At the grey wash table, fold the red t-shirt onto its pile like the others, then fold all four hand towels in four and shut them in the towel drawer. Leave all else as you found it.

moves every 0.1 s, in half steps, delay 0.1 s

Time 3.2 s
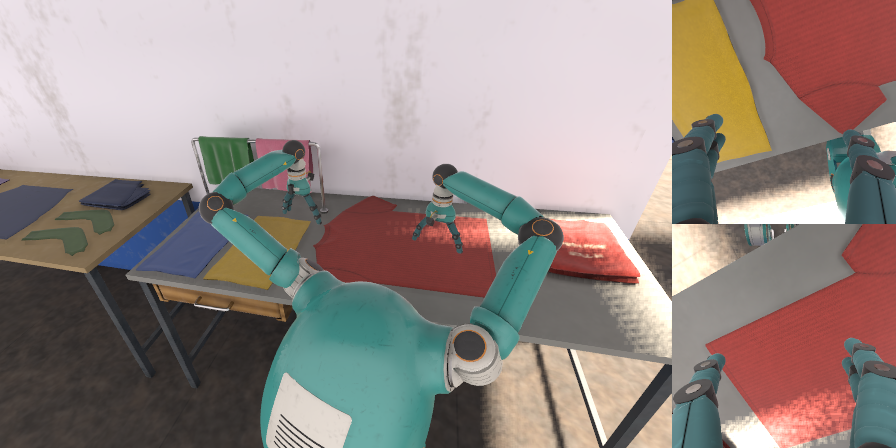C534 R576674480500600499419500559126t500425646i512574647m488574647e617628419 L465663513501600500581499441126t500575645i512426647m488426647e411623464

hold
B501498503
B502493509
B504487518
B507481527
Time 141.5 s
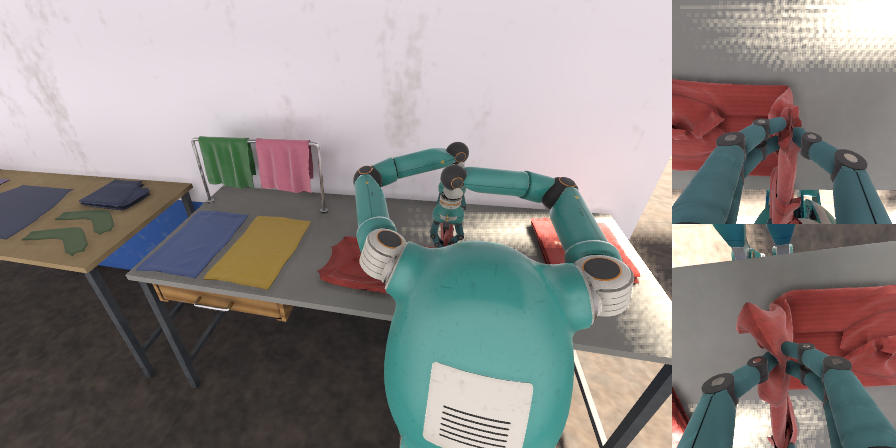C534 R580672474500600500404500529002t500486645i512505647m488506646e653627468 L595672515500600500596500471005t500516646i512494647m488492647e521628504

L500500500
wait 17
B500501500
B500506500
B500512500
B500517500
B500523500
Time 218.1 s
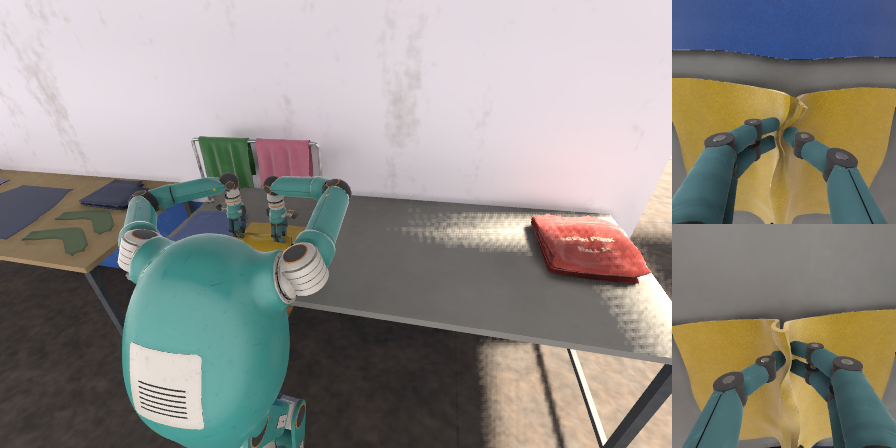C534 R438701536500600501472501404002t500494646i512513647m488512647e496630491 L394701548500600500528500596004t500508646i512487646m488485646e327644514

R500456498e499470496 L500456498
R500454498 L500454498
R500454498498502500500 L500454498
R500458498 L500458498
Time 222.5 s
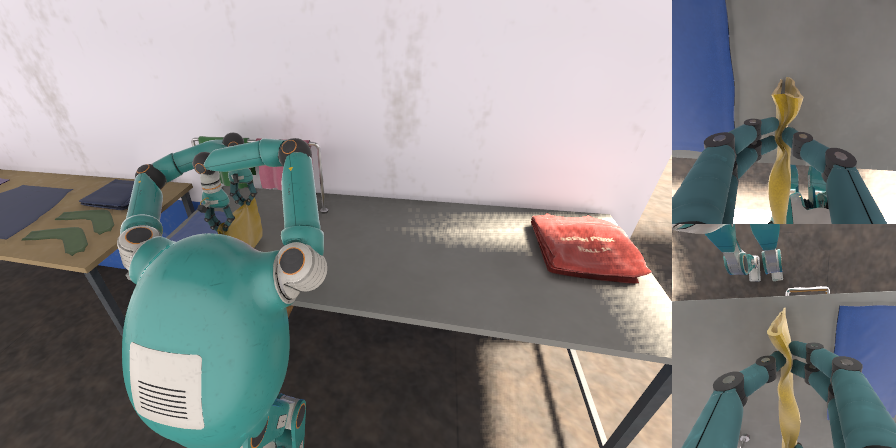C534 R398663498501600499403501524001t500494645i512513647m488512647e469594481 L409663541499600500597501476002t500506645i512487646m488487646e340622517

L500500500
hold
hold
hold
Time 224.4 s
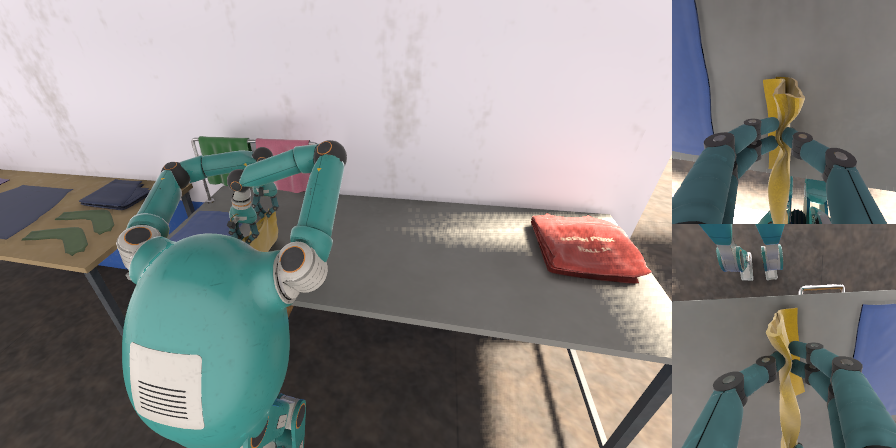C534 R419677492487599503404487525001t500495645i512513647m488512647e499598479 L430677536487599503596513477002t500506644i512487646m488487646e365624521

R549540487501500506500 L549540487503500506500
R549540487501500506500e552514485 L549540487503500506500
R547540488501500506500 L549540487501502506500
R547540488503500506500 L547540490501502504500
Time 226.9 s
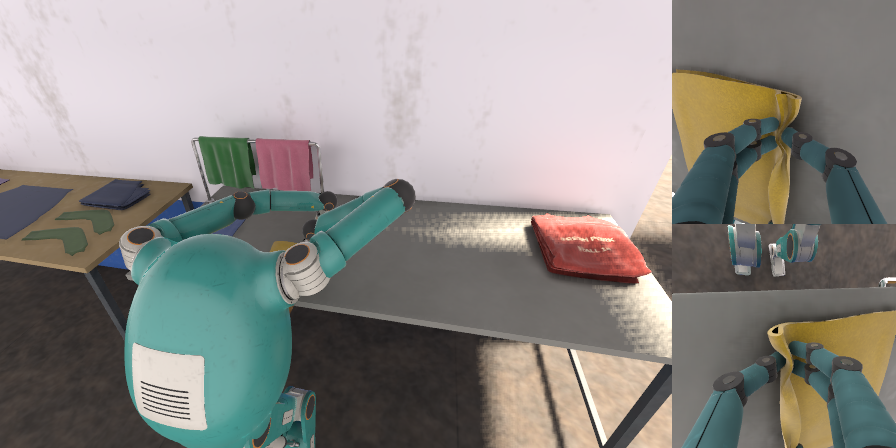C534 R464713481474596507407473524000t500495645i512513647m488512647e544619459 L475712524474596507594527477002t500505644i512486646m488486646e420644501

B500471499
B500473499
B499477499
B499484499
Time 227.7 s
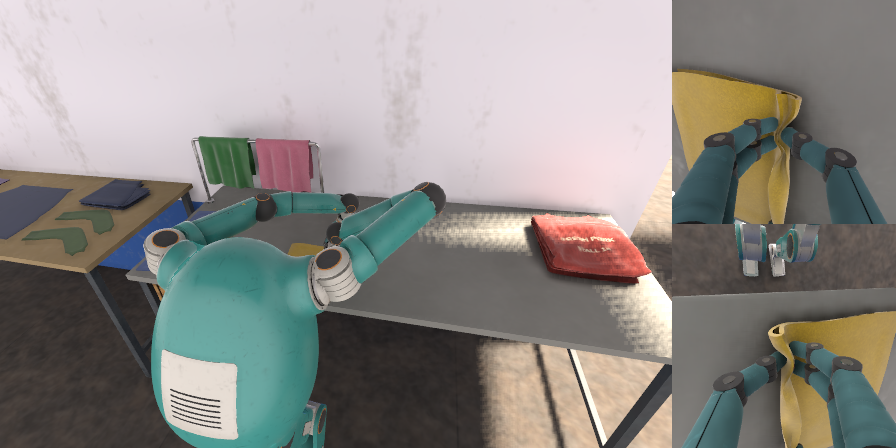C534 R479713477473596507407472524000t500495645i512513647m488512647e557619455 L490712520474596507593527477002t500505644i512486646m488486646e434644498

hold
hold
hold
R498492500 L498492500
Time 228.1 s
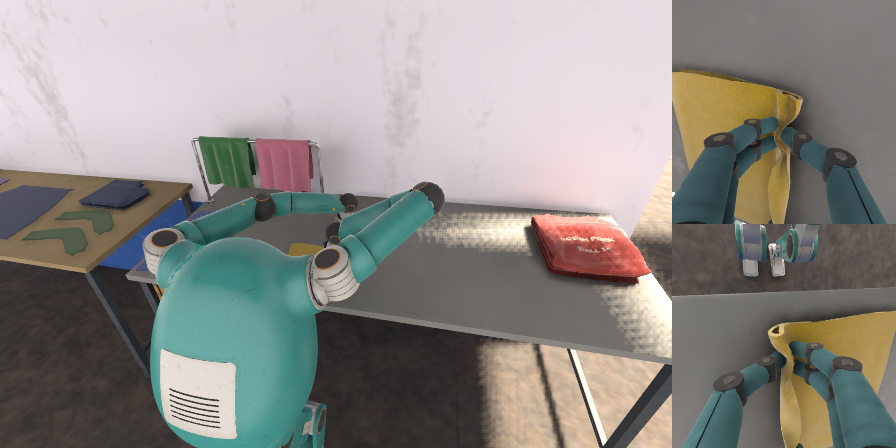C534 R479713476473596507407472524000t500495645i512513647m488512647e557619455 L491712520474596507593527477002t500505644i512486646m488486646e434644498

R498484500500500498500 L498484500500500498500
R498470500499500496500 L496470501499500496500
R496456501497500496500 L494456503499500496500
R494442501497498494500 L494442503499500494500
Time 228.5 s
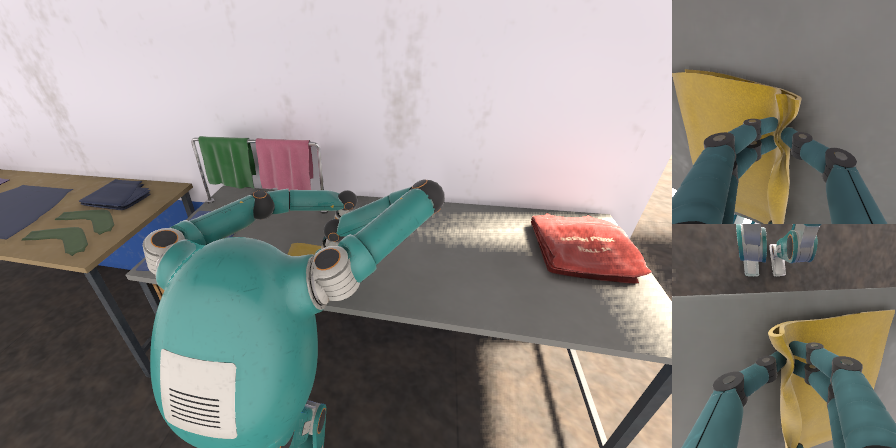C534 R479708477475597507406474524000t500495645i512513647m488512647e557615454 L490707520475597507594525477002t500505644i512486646m488486646e431640500

R494432501499498492500 L496434501497500492500
R496430501498500490500 L496432501497500492500
R498432500496500490500e486454488 L498432500497500492500
R498432500496500490500e483452487 L498432502496500490500
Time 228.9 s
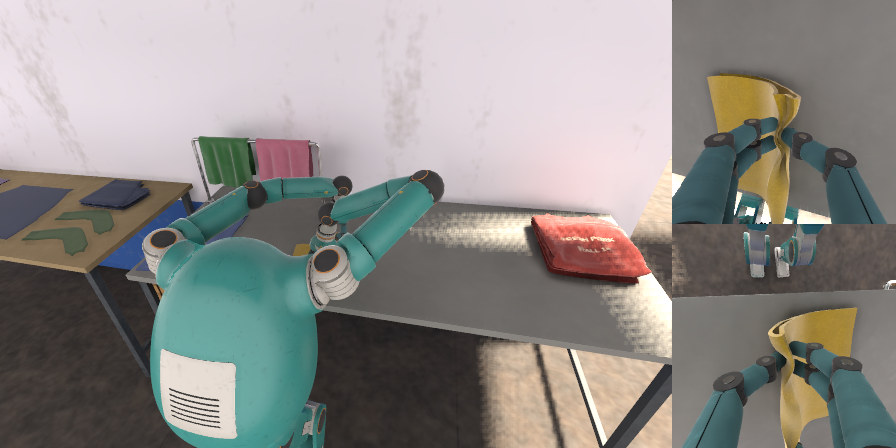C534 R478693477481598505405480524000t500495645i512513647m488512647e554605451 L489693520481598505595520477002t500505644i512486646m488486646e426632504

R498432500496500490500 L498432502498500490500
R502434498496500489500 L502436500498500490500
R506434497496500489500 L508434499496502489500
R511438496496500489500 L514436498496502489500
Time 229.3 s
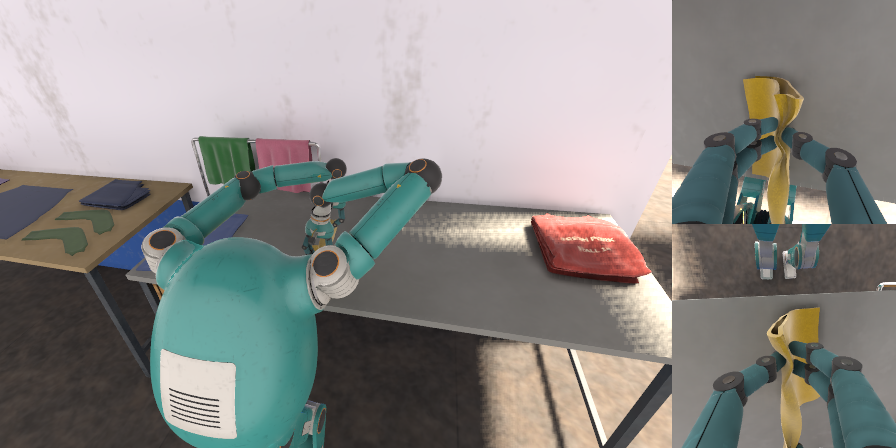C534 R479678477489599503404489524000t500495645i512513647m488512647e551598448 L490678520489599503596512476002t500505644i512487646m488487646e422625505

R518440497496500489500 L518440497496500489500
R519448495498500488500e495476481 L519448495498500488500
R517458495498500490500e495478483 L517458495498500490500
R511472496497500492500 L512470498499500494500
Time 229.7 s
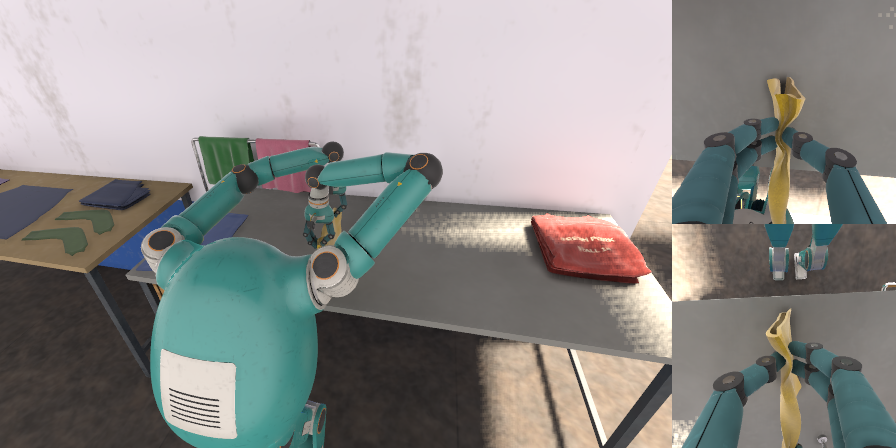C534 R483664476498600501403498524000t500495645i512512647m488512647e551593444 L494665519498600501597502476002t500506645i512487646m488487646e423619503

R508484499 L508484499499500496500
R504494499500500498500 L504494499
hold
hold
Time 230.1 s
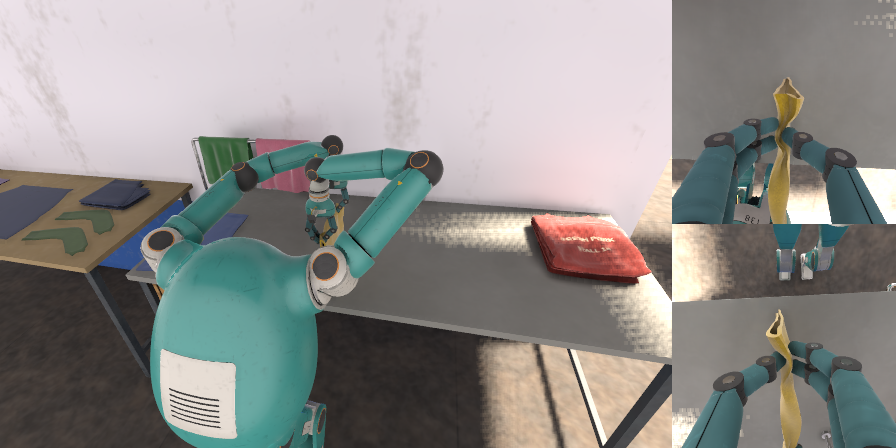C534 R484662475500600500403500524000t500495645i512512647m488512647e550592443 L495662519500600501597500476002t500506645i512487646m488487646e423618503

hold
R500500500
hold
hold
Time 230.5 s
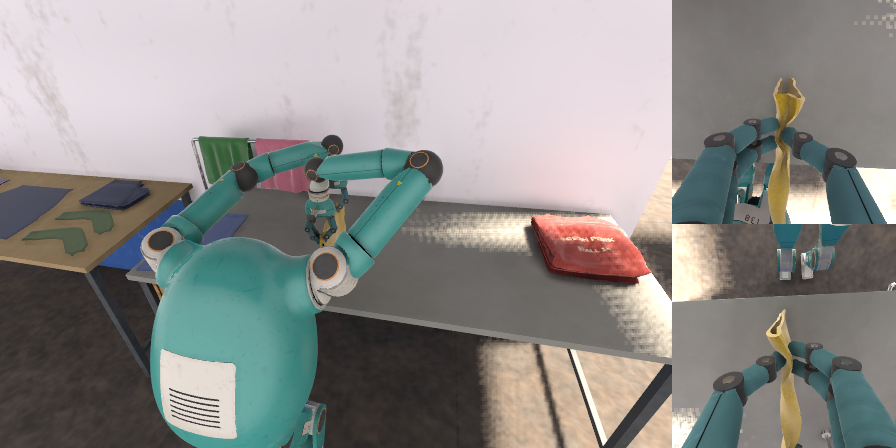C534 R484662475500600500403500524000t500495645i512512647m488512647e550592443 L495662519500600501597500476002t500506645i512487646m488487646e423618503

hold
hold
hold
hold
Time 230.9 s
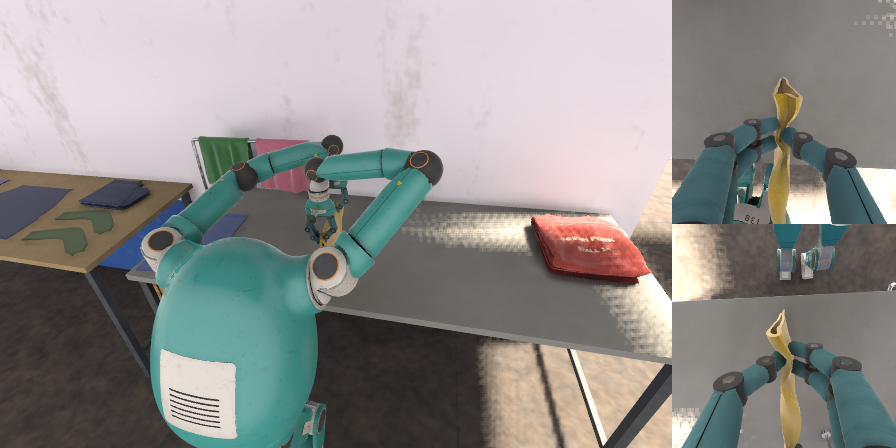C534 R484662475500600500403500524000t500495645i512512647m488512647e550592443 L495662519500600501597500476002t500506645i512487646m488487646e423618503

hold
hold
hold
hold
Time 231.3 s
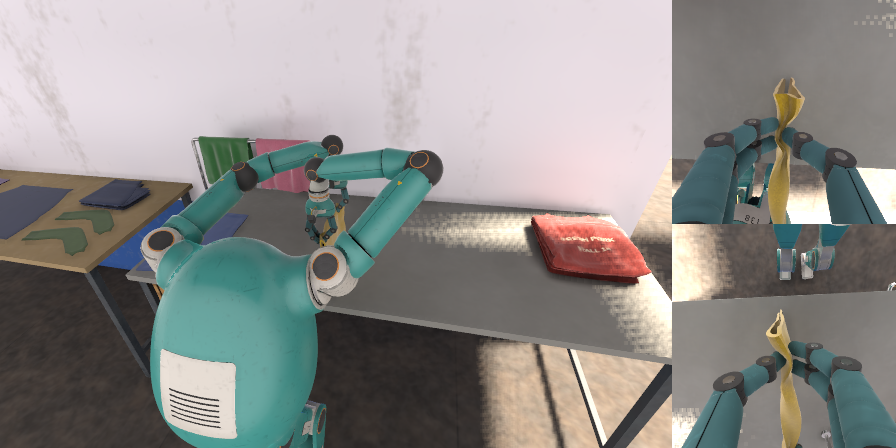C534 R484662475500600500403500524000t500495645i512512647m488512647e550592443 L495662519500600501597500476002t500506645i512487646m488487646e423618503

hold
hold
hold
hold
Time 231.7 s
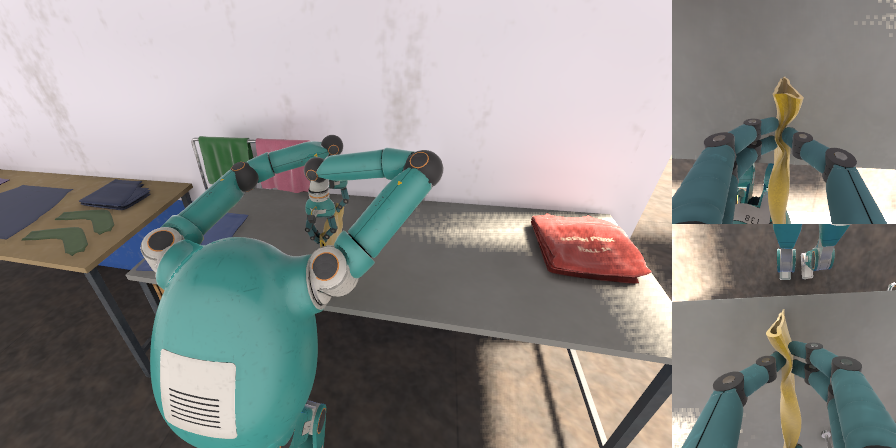C534 R484662475500600500403500524000t500495645i512512647m488512647e550592443 L495662519500600501597500476002t500506645i512487646m488487646e423618503

hold
hold
hold
hold
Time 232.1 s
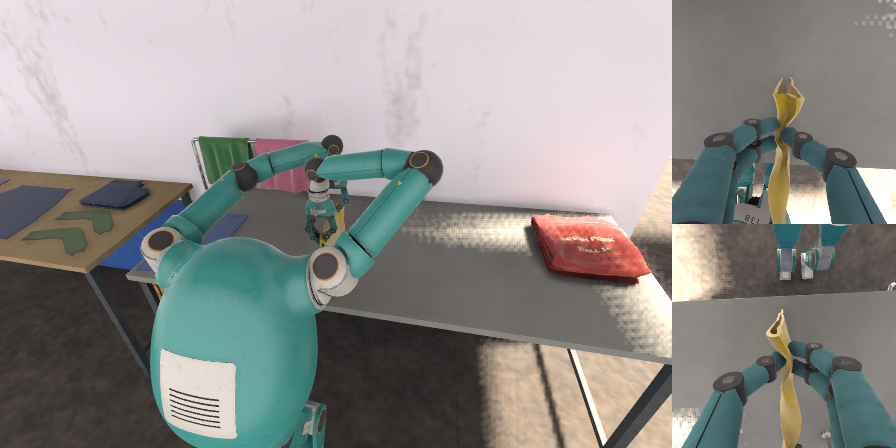C534 R484662475500600500403500524000t500495645i512512647m488512647e550592443 L495662519500600501597500476002t500506645i512487646m488487646e423618503

hold
hold
hold
hold
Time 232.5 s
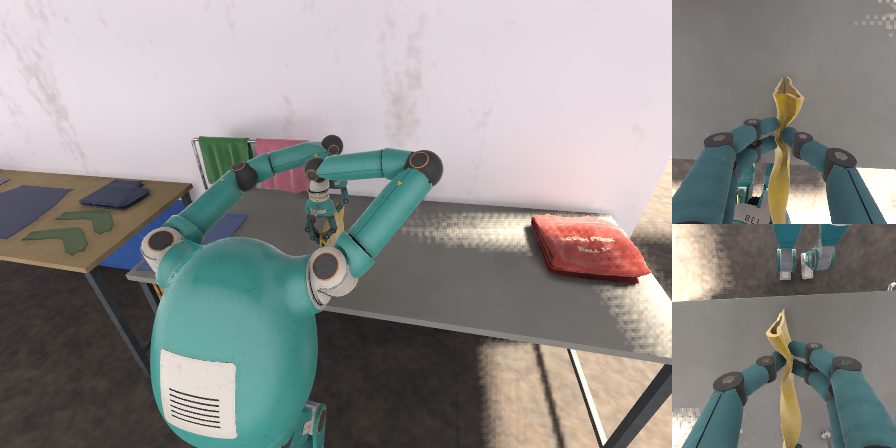C534 R484662475500600500403500524000t500495645i512512647m488512647e550592443 L495662519500600501597500476002t500506645i512487646m488487646e423618503

hold
hold
hold
hold
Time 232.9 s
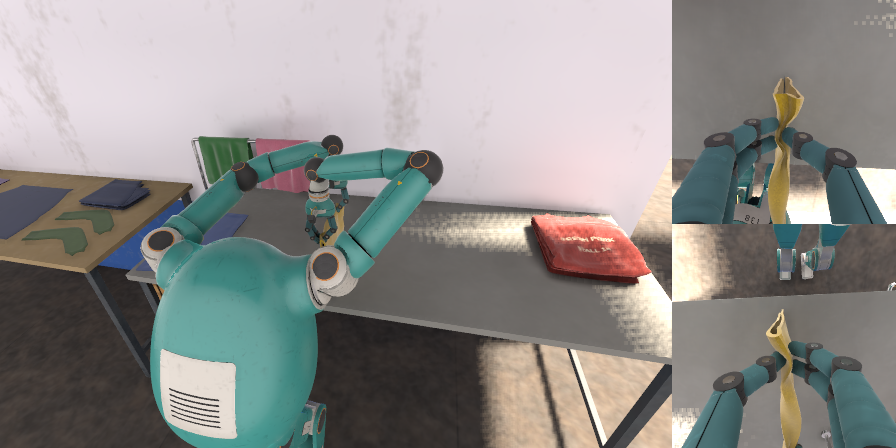C534 R484662475500600500403500524000t500495645i512512647m488512647e550592443 L495662519500600501597500476002t500506645i512487646m488487646e423618503

hold
hold
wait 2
R494502501 L494502503500500498500
R488506502500500498500 L489506504
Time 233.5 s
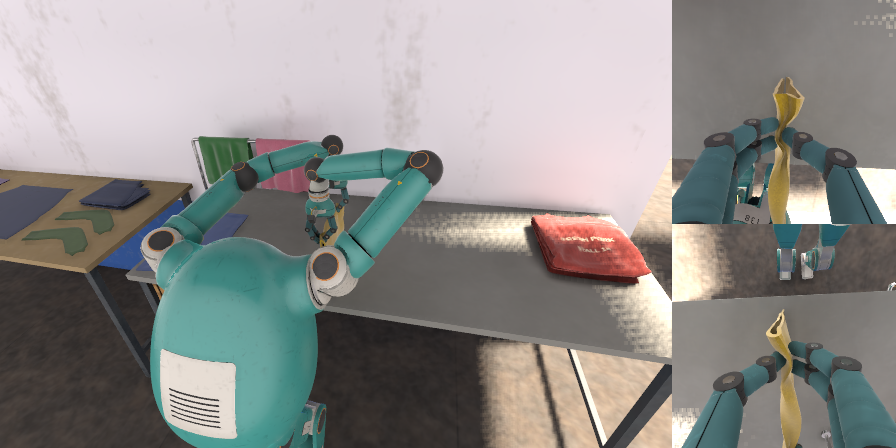C534 R484663475500600500403500524000t500495645i512512647m488512647e550592444 L495662519500600501597500476002t500506645i512487646m488487646e422619503

R479512506499500496500 L479512506497500496500
R471518507499500494500 L469518509497500494500
R459524509497500492500 L459524511499500492500
R451528513496500490500 L453530512498500490500
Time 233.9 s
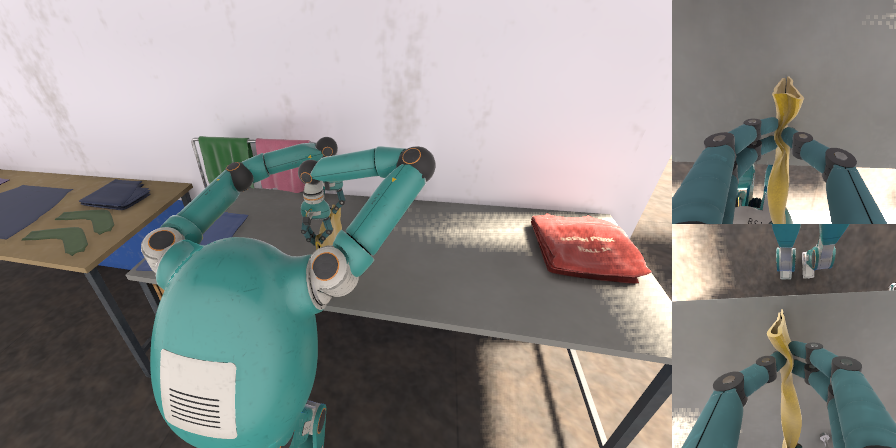C534 R479666477504600499403504524000t500495645i512512646m488512647e543590452 L490666520503600499597497476002t500506645i512487646m488487646e413621509

R449534513498500490500e430490555 L449534513498500490500
R449536513498500490500e428494551 L449536513496500489500
R451536511498500488500e425500550 L451536513496500489500
R451538511498500488500e427506547 L451538513496500489500
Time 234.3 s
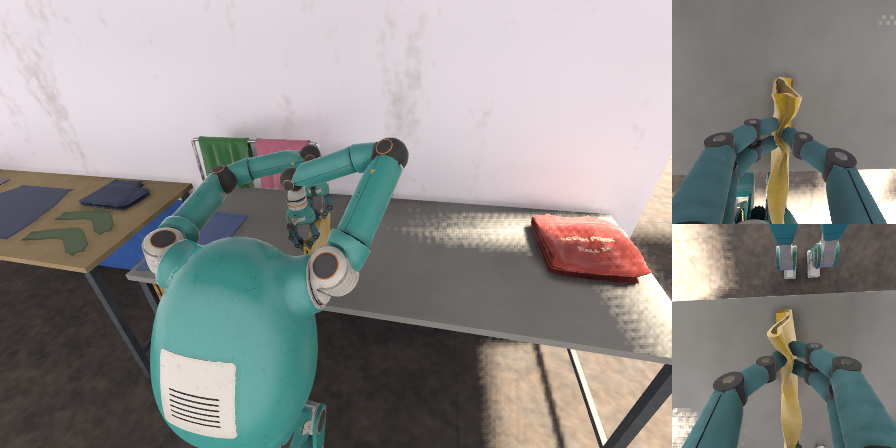C534 R468673479512599497404512524000t500495645i512512646m488511647e526590464 L479673523512599497596488476002t500506645i512487646m488487646e396628515

R451538513498500490500e426510543 L452538515498500488500
R451540513496500490500e426516541 L452540515498500490500
R453540510496500490500 L451540513496502490500
R453540510498500490500 L451540513496502489500
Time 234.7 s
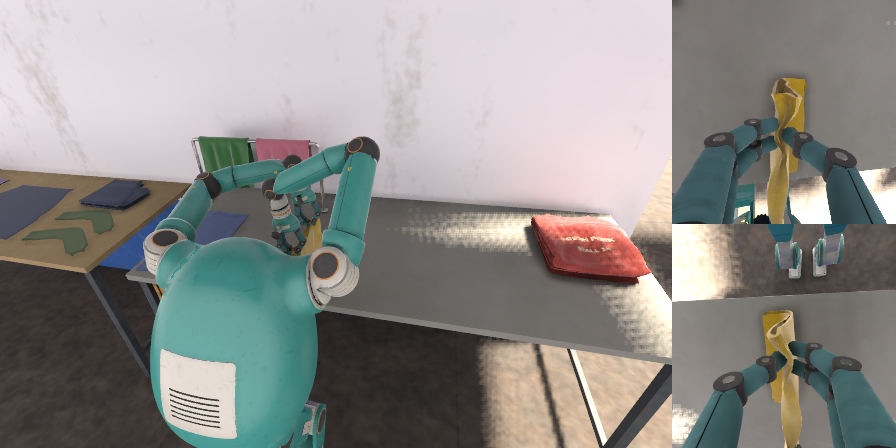C534 R456683482521598494405522523000t500495645i512512646m488511647e509593473 L467683526521598495595479476002t500506645i512487646m488487646e381635517

R453540510498500490500 L451540513498500488500
R451540513498500488500 L451540513498500490500
R453540512498500488500 L453540512498500490500
R453540510498500490500e429530514 L453540512496500489500
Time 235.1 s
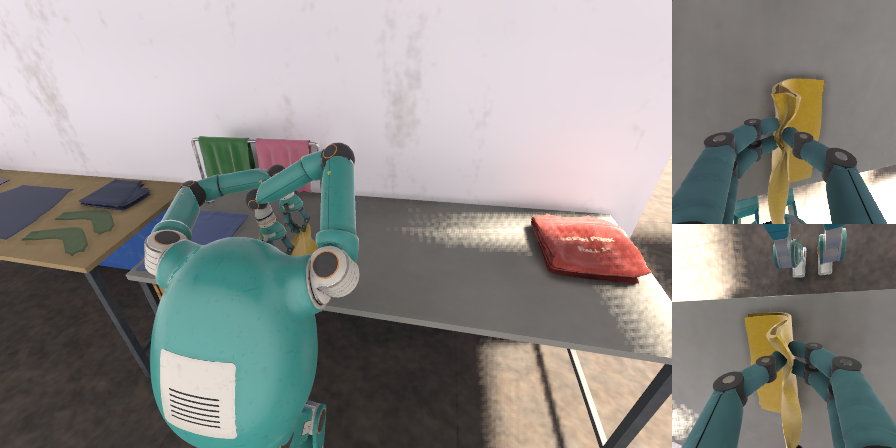C534 R446692485530595493408531523000t500495645i512512646m488511647e493600479 L457692529529595493593470477002t500506645i512487645m488487646e366642516

R453540510498500490500e427534511 L453540512496500489500
R453540512498500490500e431542510 L451542513498500490500
R453542512496500490500e432548508 L451542513498500490500
R453542512498500490500e431546502 L453542512498500490500
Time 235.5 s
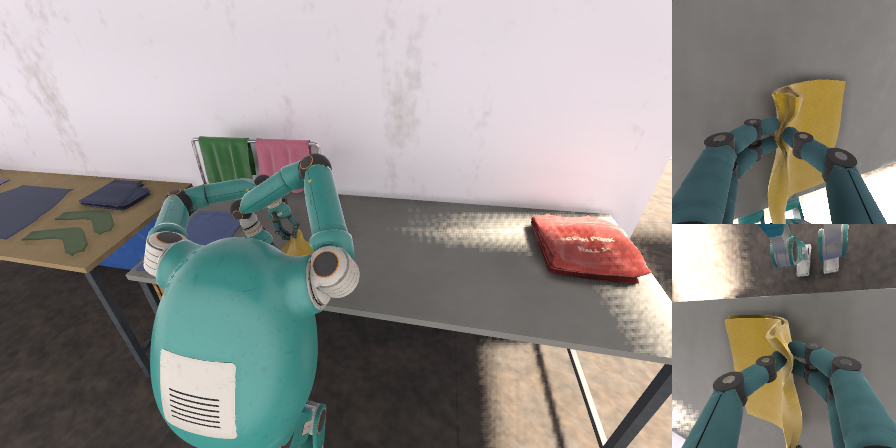C534 R437700487536593491410537522000t500495645i512512646m488511647e477610481 L447700531536593492590463477002t500507645i512488645m488488645e353648512

R455540510498500490500 L453540510498500490500
R457538510498500490500 L455538510496500490500
R463536509499500492500 L463536509497500492500t500488494
R471526507499498494500 L471528509499500492500
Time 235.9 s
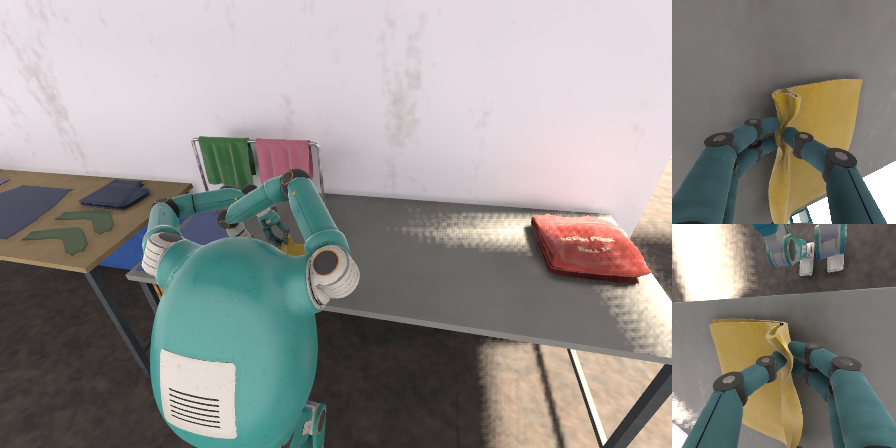C534 R427709489543589489413545522000t500495645i512512646m488511647e463621480 L438708533543590489587456478002t500507645i512488645m488488645e344652507

R481518505 L481518505
R488510502 L488510502500500498500
R496504501500500500500
hold
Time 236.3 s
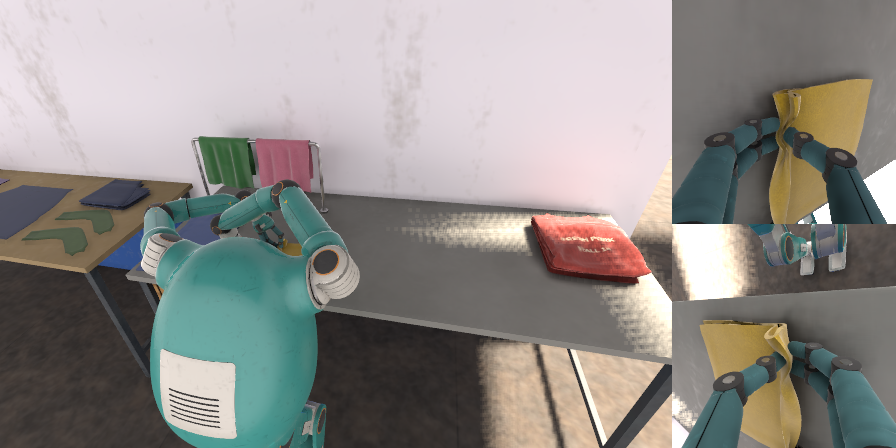C534 R423712490545588489414547521000t500495645i512512646m488511647e460625479 L434712534545588489586453479002t500507645i512488645m488488645e341653506

hold
L500502500
Rt500513494 Li500508498
Rt500508495i500492497m500492497 Lt500492496i500507499m500506499
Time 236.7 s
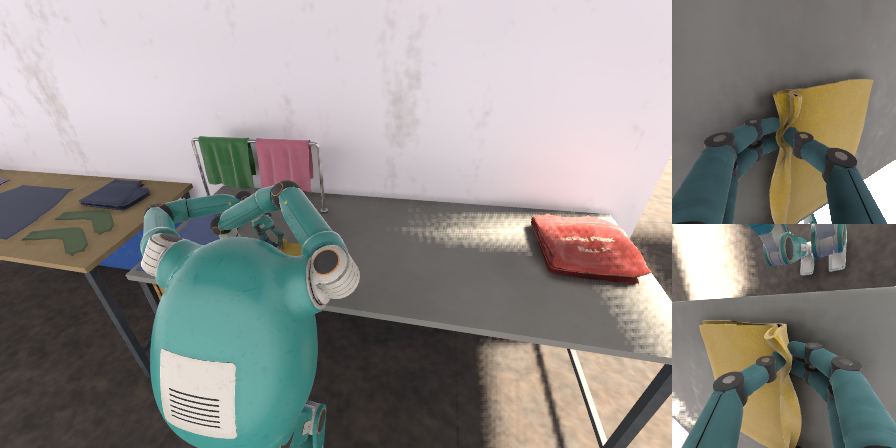C534 R423712490545588489414547521000t500494645i512512646m488511647e460625479 L434712534545588489586453479002t500507645i512488645m488488645e341653506

Rt500499498i500497499m500498499 L500500500500500502500t500501498i500502500m500502500
R500500500500500502500t500492500i500502500m500502500 Lt500507500i500499501m500499501
Rt500492500 L500498500500500502500t500507500i500497501m500497501
R498500500500500502500t500489500i500507500m500507500 Lt500509500i500493501m500494501
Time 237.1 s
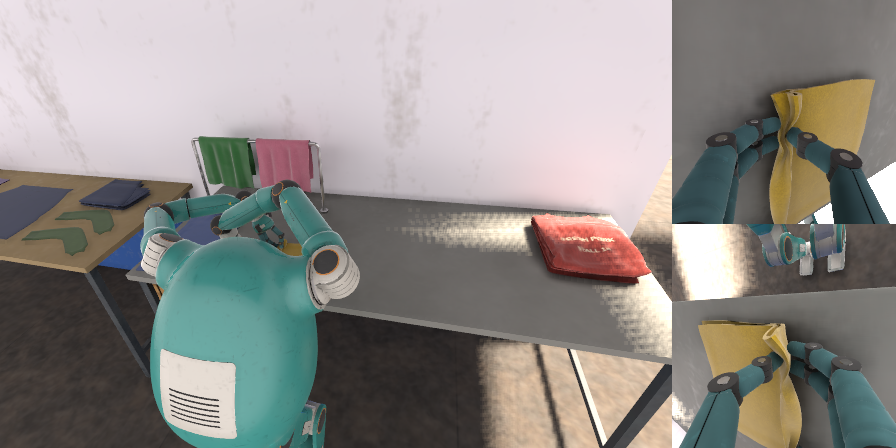C534 R423712490544589489414546521009t500487645i512513646m488513647e460624480 L434712534544589489587455479010t500514645i512487646m488486646e341653506

R498500500501500504500t500494500i500504500m500504500 L500500500500500502500t500506500i500495500
Rt500493500i500507500m500507500 L500500500501500504500t500506500i500493500m500494500
R500500500502500502500 L498500500i500496500
R498500500502500502500t500494500i500507500m500507500 L498500500500500502500t500506500i500494500m500494500
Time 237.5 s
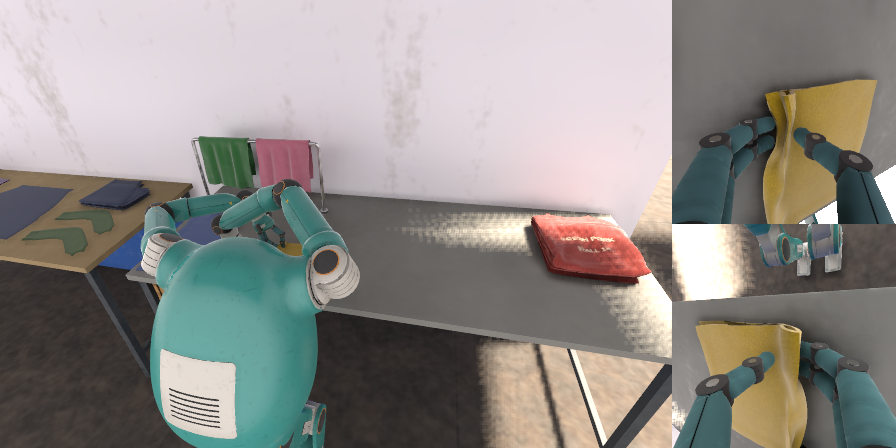C534 R423712490543590490413544521022t500480645i512519646m488519647e461624480 L434712534543590490587456479023t500521645i512481647m488481647e342653506

R496500503501500504500i500504500 L496500501501500504500t500504500m500496500
R494500503501500506500t500496500i500504500m500505500 L496500503501500506500t500504500i500496500m500496500
R492500501501500508500t500497500i500503500 L492500503501500508500t500503500i500497500m500497500
R486498502502500510500 L484500503502500510500
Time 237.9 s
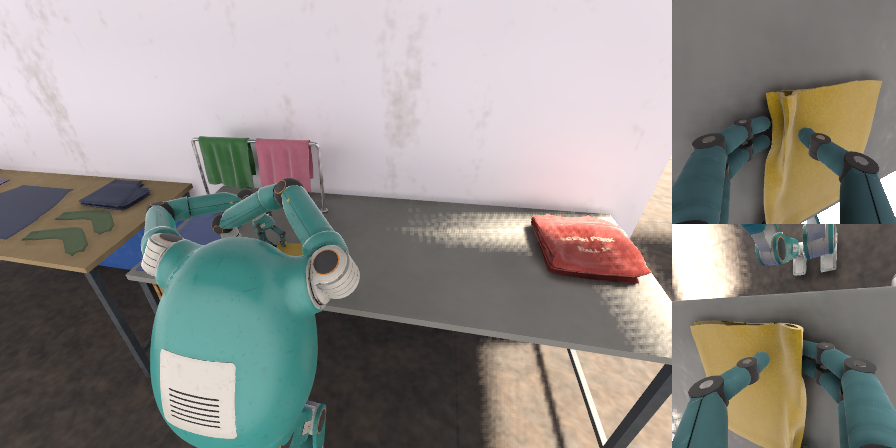C534 R421712491539592491411540522032t500475645i512524646m488524647e462623480 L433712535539592490589460478032t500525645i512476647m488476647e343652507

R479498506502500512500t500498500m500501500e500490498 L478498504504500511500i500498500m500498500
R473500507504500511500i500501500m500501500e495494497 L473500507504500511500t500501500
R469500507504500511500i500501500m500501500e494504499 L469500507502500512500t500501500
R469500507502500512500m500501500e496504499 L469498507502500512500i500499500m500499500
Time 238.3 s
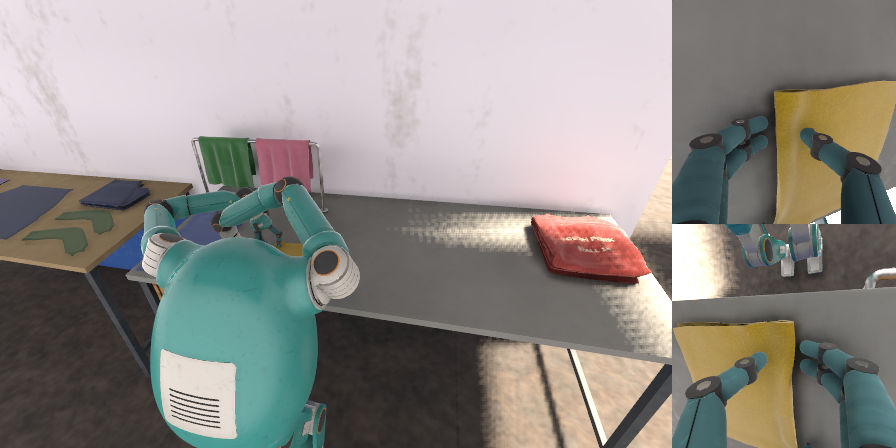C534 R415712492530595493408531523036t500473645i512526646m488526647e462622480 L426712536530595493593470477036t500527645i512474647m488474647e341650507

R469500507502500512500t500499500i500501500m500501500 L469498507502500512500t500501500i500499500m500499500
R473500507504500511500m500501500 L473500507502500512500
R477498506504500511500t500497500i500504500m500504500 L477500506504500511500t500503500i500496500m500497500
R481488505502500512500t500497500 L481490505504500511500t500503500i500497500m500497500
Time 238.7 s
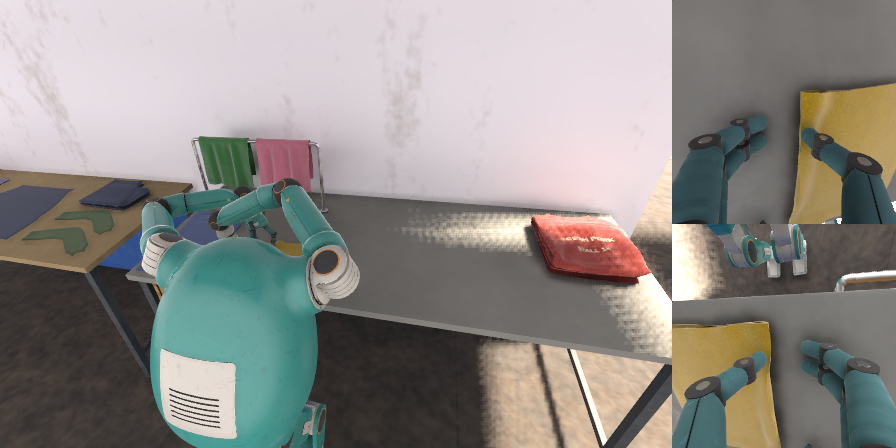C534 R409712494521598495405522523040t500471645i512528646m488528647e461623480 L420712538521598495595478477040t500529646i512472647m488472647e341647506

R485478505502500512500t500496500i500504500m500504500 L485478505502500512500t500504500i500496500m500496500
R489466504504500511500t500496500i500504500m500504500 L489464504502500510500t500504500i500496500m500496500
R488456502504500510500t500496500i500504500m500504500 L490456502502500510500m500496500
R492454501502500510500t500495500i500505500m500505500 L492454501502500510500t500505500i500495500m500495500
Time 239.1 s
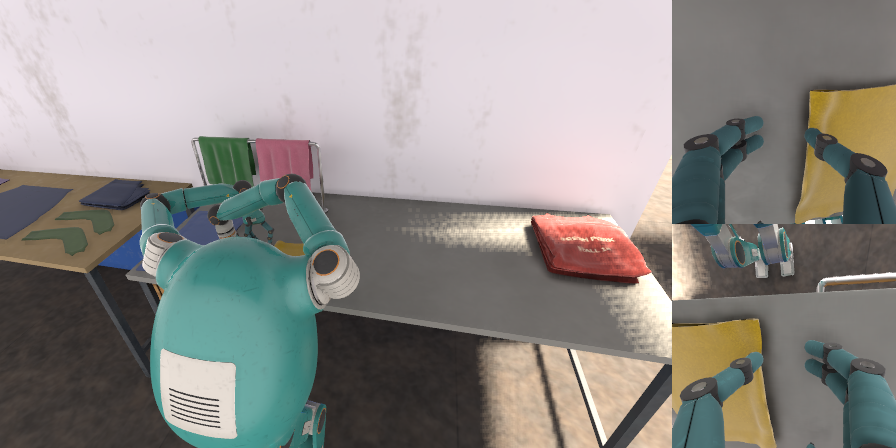C534 R406704495513599497404514524049t500467645i512532646m488532647e465618480 L417704539513599497596486476048t500533645i512468647m488468647e341643507

R496460501502496510500e522470500 L494460501502498510500
R507468503501484508500t500497500i500503500m500503500e525474502 L500468502501486508500t500504500i500496500m500496500
R519476505499472506500t500497500i500503500m500503500e532482507 L503476504499472506500t500503500i500497500m500497500
R534480508499466504500 L505480507499466506500
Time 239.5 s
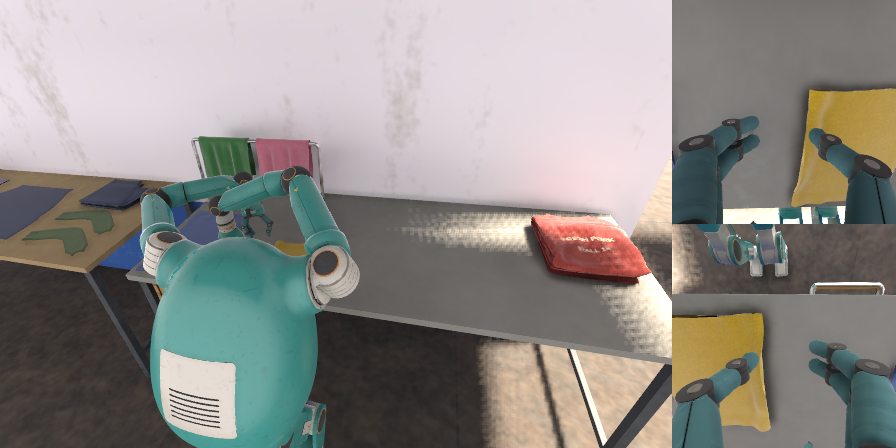C534 R407697495508600499401508513055t500463645i512536646m488536647e471613481 L416697539508600498599492487056t500537645i512464647m488464647e343639508

R549482512499466504500t500498500i500502500m500502500 L508482511499466504500t500502500i500498500m500498500
R561482514499466504500 L510482510499466504500
R570482516498466502500t500498500i500502500m500502500 L510482512501464504500t500502500i500498500m500498500
R576486519498466502500e578488503 L510484512501464504500e509494505
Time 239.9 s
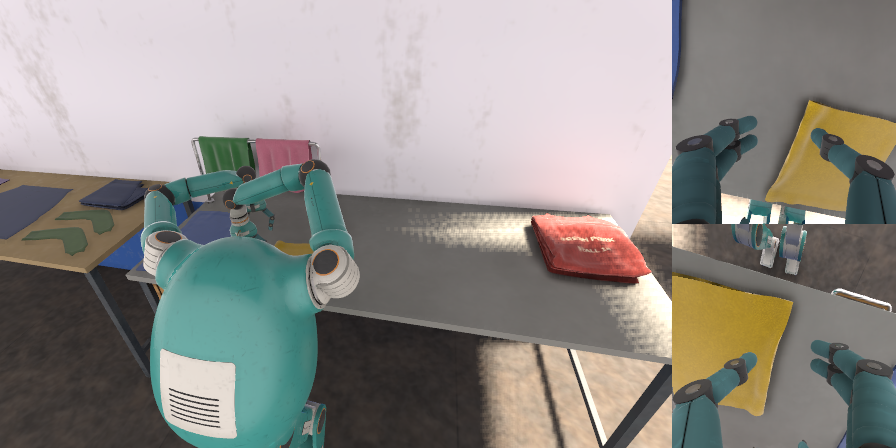C534 R420693498505600500401505486059t500461645i512537646m488538647e486610483 L418693542505600500599495514059t500539645i512462647m488463647e347637510

R579488521499464504500t500498500i500502500m500502500 L512488512499466504500t500502500i500498500m500498500e522490510
R579488523499464504500 L512490512499466506500
R579490523500466502500t500498500i500502500m500502500 L514490510499466506500t500502500i500498500m500498500
R573494522500466502500 L513496504499466504500
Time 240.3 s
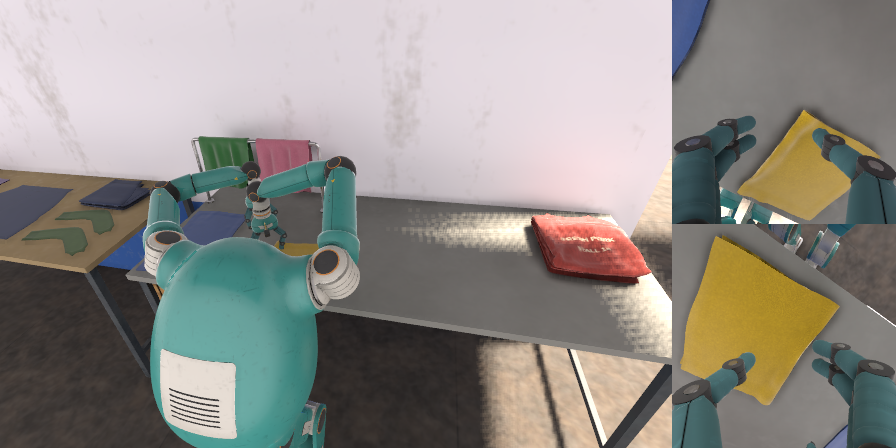C534 R440691504501600501410501457063t500459645i512539646m488540647e505610483 L421691544501600500590499543063t500541645i512461647m488461647e352635512

R567496523498466502500i500502500m500502500 L511496502500466502500i500498500m500498500
R561500522498466500500e553506491 L510498498500466502500t500501500
R557502523500466500500t500499500e545502488 L513500496500466502500t500501500
R557500523500468500500 L517500493500468500500
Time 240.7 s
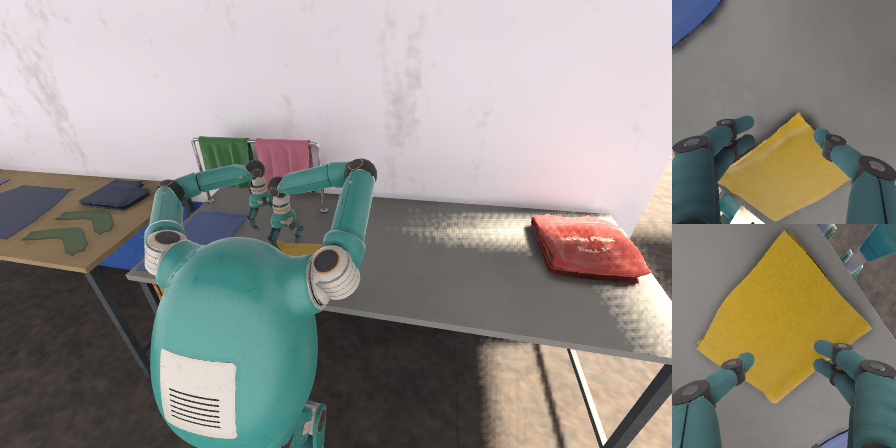C534 R453691509500600500424500435065t500458645i512541646m488541647e517611480 L424690544500600500576500565065t500542645i512459647m488459647e355635513

R557500523500468500500t500499500i500501500m500501500 L521500490500468500500t500501500i500499500m500499500
R555500525500466500500 L523500490500468500500
R555500527500466498500t500499500i500501500m500501500 L524500488500466500500t500501500i500499500m500499500
R553500527500468498500m500501500 L526500485500466500500i500499500m500499500
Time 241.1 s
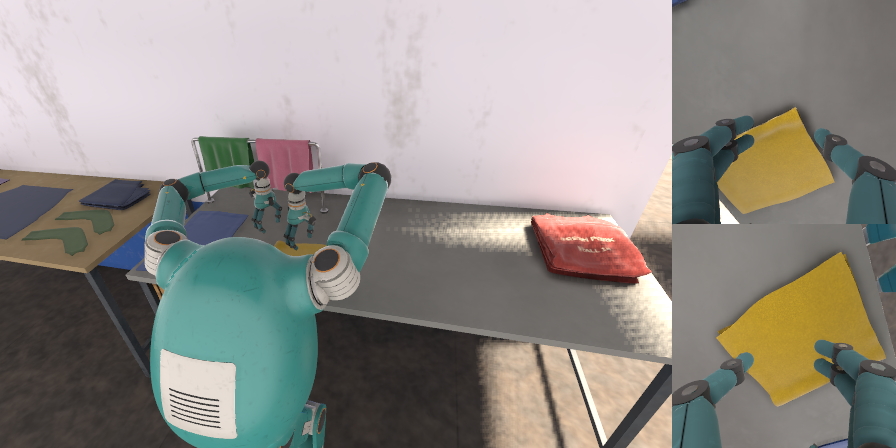C534 R465691515500600500443500418067t500457645i512541646m488541647e527615478 L429690541500600500557500582067t500543645i512459647m488459647e358635514

R553500527502468500500t500499500i500501500m500501500 L527500483500468500500t500501500
R552500528502468500500 L527500483500468500500i500499500m500499500
R547500526500470500500e519502491 L527500481500470500500
R540500521500474498500e515500491 L522500484500476500500
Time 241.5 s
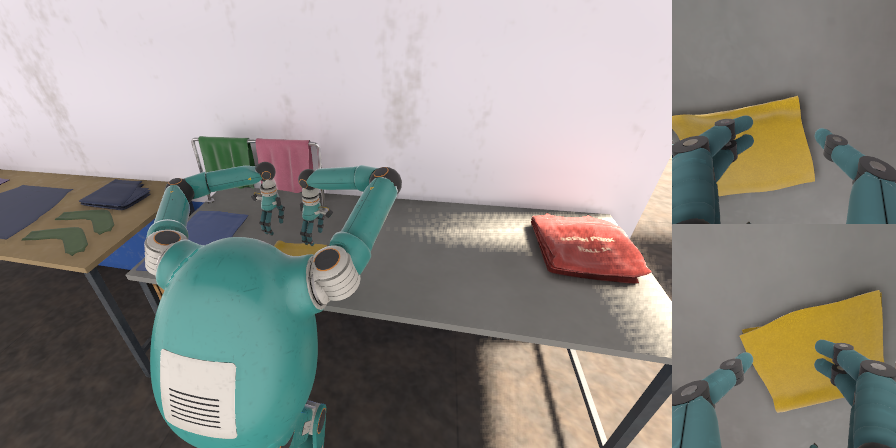C534 R475691520500600500462500408068t500457645i512542646m488542647e533617475 L434690538499600500538500592068t500543645i512458647m488458647e363635515

R529498517500480500500t500499500i500501500m500501500 L518500487500482500500t500501500i500499500m500499500
R520500513500488500500 L512500490500486498500
R514502508500492500500 L507502495500492500500
L504500497
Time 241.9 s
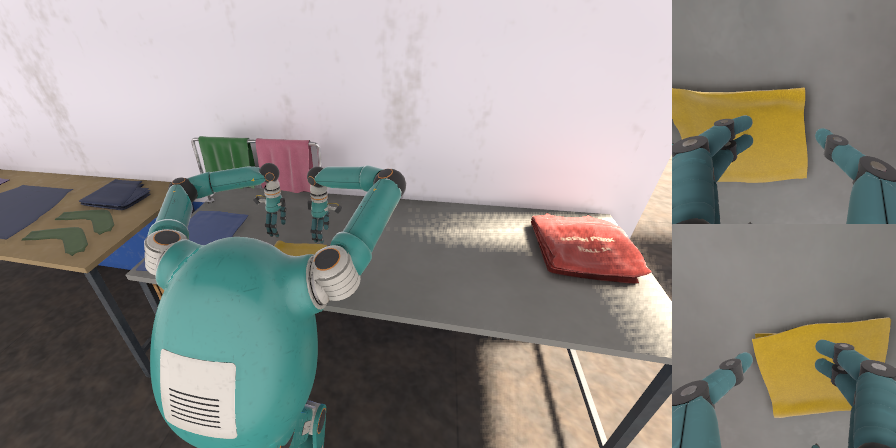C534 R480691523500600500472500404069t500456645i512542646m488543647e535618474 L437691535500600500528500596069t500544645i512457647m488458647e365635515

hold
L500500500
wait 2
B500502500
B500504500
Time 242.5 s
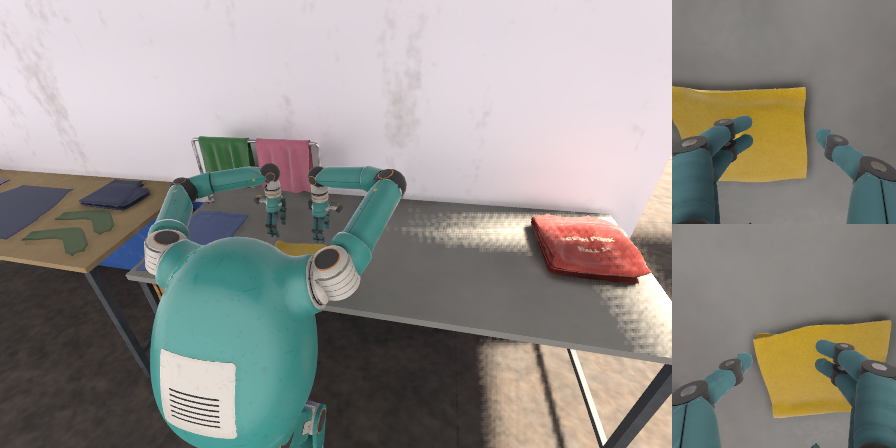C534 R480691523500600500473500404069t500456645i512542646m488543647e535618474 L437690535499600500528500596069t500544645i512457647m488457647e365635516

B500507500
B500509500
B500512500
B500515500
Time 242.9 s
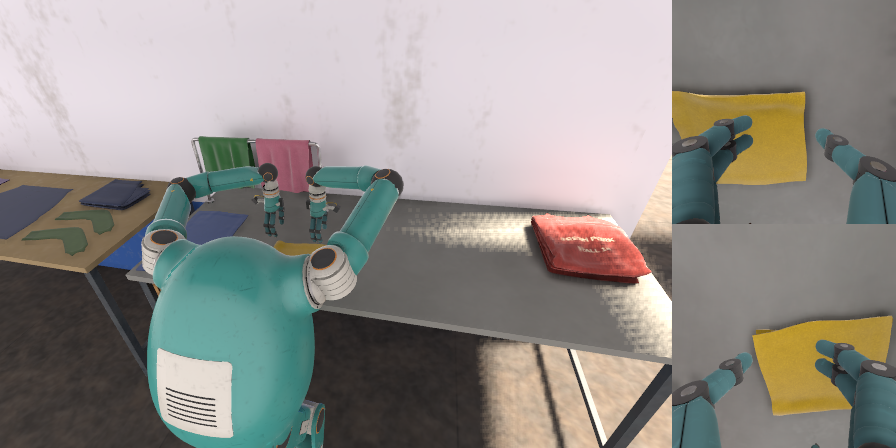C534 R476691524499600500473500404069t500456645i512542646m488543647e531618475 L433690536499600500528500596069t500544645i512457647m488457647e361635516

B500517500
B500519500
B500522500
B500524500
